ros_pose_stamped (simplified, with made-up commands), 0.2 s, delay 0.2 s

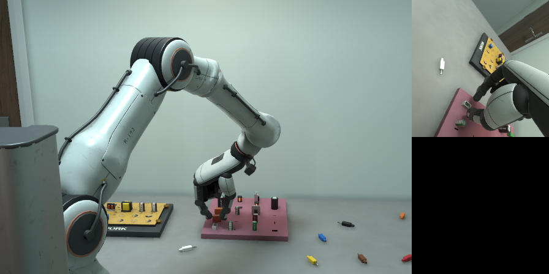R 657 -183 66, 26 -2 -97, 9 100 0, 5, tips 30 46 178, 30 86 178, 8 57 91, -14 53 83, -30 54 77. Base. Camera -658 -344 593, 96 14 -23, 13 -99 -3
pose: {position: {x: 0.6568, y: -0.1830, z: 0.0659}, orientation: {x: 0.044, y: 0.990, z: -0.006, w: 0.131}}
gripper: {position: 0.0051}
thumb: {thumb_x: 0.0297, thumb_y: 0.0455, thumb_z: 0.1776}
index: {index_x: 0.0304, index_y: 0.0864, index_z: 0.1784}
middle: {middle_x: 0.0076, middle_y: 0.0574, middle_z: 0.0910}
ring: {ring_x: -0.0137, ring_y: 0.0535, ring_z: 0.0833}
little: {little_x: -0.0302, little_y: 0.0535, little_z: 0.0773}
base: {forward: 0.0000, left: 0.0000, turn_left: 0.000}

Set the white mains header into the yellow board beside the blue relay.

pose: {position: {x: 0.6568, y: -0.1831, z: 0.0658}, orientation: {x: 0.045, y: 0.990, z: -0.006, w: 0.130}}
gripper: {position: 0.0002}
thumb: {thumb_x: 0.0297, thumb_y: 0.0525, thumb_z: 0.1776}
index: {index_x: 0.0294, index_y: 0.0894, index_z: 0.1784}
middle: {middle_x: 0.0076, middle_y: 0.0575, middle_z: 0.0910}
ring: {ring_x: -0.0142, ring_y: 0.0536, ring_z: 0.0835}
little: {little_x: -0.0292, little_y: 0.0532, little_z: 0.0776}
